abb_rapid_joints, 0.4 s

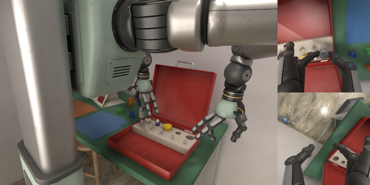R joints 102 74 -115 134 -78 -7 16, 355 -339 145, 0 0 -100, -68 73 0, 51, tips 0 -35 145, 23 103 129, 0 34 147, -23 103 129. L joints 101 16 -112 129 -69 -3 102, 340 45 146, 0 0 -100, 14 99 0, 20, tips 0 20 145, 23 -85 143, 0 -17 146, -23 -85 143. Torso joints 772. Base. Camera -245 -485 481, 69 65 -31, 69 -72 2
T_ROB_R: MoveAbsJ [102.2,73.5,-115.1,133.6,-77.8,-6.9,15.9], vmax, fine, tool0;
T_ROB_R: g_MoveTo 51.5;
T_ROB_R: Set_thumb [0.0,-35.4,144.7];
T_ROB_R: Set_index [23.0,102.7,128.8];
T_ROB_R: Set_middle [0.0,33.8,146.6];
T_ROB_R: Set_ring [-23.0,102.7,128.7];
T_ROB_L: MoveAbsJ [100.9,15.8,-111.7,129.0,-68.9,-3.5,102.3], vmax, fine, tool0;
T_ROB_L: g_MoveTo 19.6;
T_ROB_L: Set_thumb [0.0,20.4,144.6];
T_ROB_L: Set_index [23.0,-84.8,142.5];
T_ROB_L: Set_middle [0.0,-16.9,146.5];
T_ROB_L: Set_ring [-23.0,-84.8,142.5];
Set_torso [772.0];
Set_base [0.0,0.0,0.0];

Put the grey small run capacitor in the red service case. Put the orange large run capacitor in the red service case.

T_ROB_R: MoveAbsJ [102.1,74.0,-115.2,133.3,-77.6,-6.9,15.2], vmax, fine, tool0;
T_ROB_R: g_MoveTo 52.0;
T_ROB_R: Set_thumb [0.0,-35.6,144.8];
T_ROB_R: Set_index [23.0,102.3,129.0];
T_ROB_R: Set_middle [0.0,34.4,146.7];
T_ROB_R: Set_ring [-23.0,102.4,129.0];
T_ROB_L: MoveAbsJ [100.6,11.4,-110.8,123.6,-68.8,-1.5,95.7], vmax, fine, tool0;
T_ROB_L: g_MoveTo 5.1;
T_ROB_L: Set_thumb [0.0,10.9,141.8];
T_ROB_L: Set_index [23.0,-84.7,142.6];
T_ROB_L: Set_middle [0.0,-3.9,141.6];
T_ROB_L: Set_ring [-23.0,-84.7,142.6];
Set_base [-0.1,0.8,0.0];
